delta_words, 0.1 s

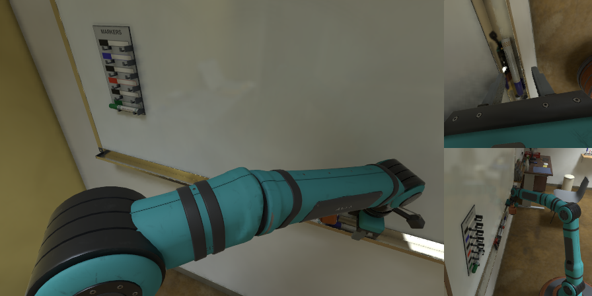R 395 518 425, 11 96 27, -37 29 -88, 51. Camera 1432, 0 52 86, 100 -1 0

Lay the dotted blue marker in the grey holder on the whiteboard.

R right 1 down 4 away 1
